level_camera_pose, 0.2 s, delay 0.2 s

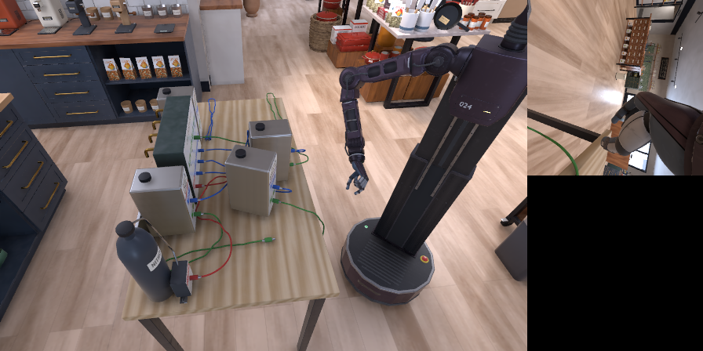R 366 892 793, -55 63 -55, 70 0 -71, 15, tips 13 20 105, 13 59 105, 6 37 62, -8 34 56, -18 33 50. Base. Camera 1830, 0 71 70, 100 0 0
R591723448445563445570500429015t500500500i500500500m500500500r500500500l500500500 B500500500

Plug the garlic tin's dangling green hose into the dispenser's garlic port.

R591731448t500499500i500500501m500500499
